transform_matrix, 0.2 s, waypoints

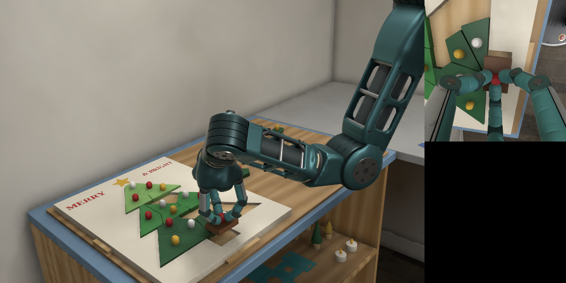R 313 300 81, 12 -12 -99, -92 35 -15, 10, tips 0 -14 152, 12 7 152, -11 6 152. Base. Camera -279 785 566, 72 -58 -39, -64 -76 -6
matrix: -0.361 -0.925 0.119 0.313 -0.930 0.347 -0.121 0.300 0.071 -0.154 -0.985 0.081; gripper: 0.010; thumb: 0.000 -0.014 0.152; index: 0.012 0.007 0.152; middle: -0.011 0.006 0.152
base: 0.000 0.000 0.000

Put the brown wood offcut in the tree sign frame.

matrix: -0.349 -0.930 0.120 0.313 -0.933 0.332 -0.136 0.297 0.086 -0.159 -0.983 0.075; gripper: 0.000; thumb: 0.000 -0.002 0.145; index: -0.003 -0.002 0.142; middle: 0.005 -0.002 0.143
